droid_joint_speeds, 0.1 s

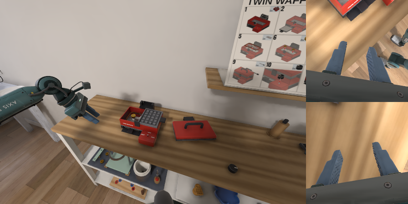R joints 66 94 -85 103 -118 73 89, 350 -594 69, 7 -40 -92, -95 -31 6, 52. L joints 62 68 -58 99 -80 75 -41, 484 296 157, 19 -45 -87, -92 -39 0, 36. Torso joints 438. Base. Head 4 36. Camera 117 7 523, 81 6 -58, 7 -100 0

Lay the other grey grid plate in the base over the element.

[0.01, 0.01, 0.01, 0.04, -0.01, 0.03, 0.02, 0.52, -0.01, 0.02, 0.00, -0.02, 0.02, -0.01, -0.04, 0.68, 0.000, 0.011, -0.119, 0.09, 0.00, 0.00]
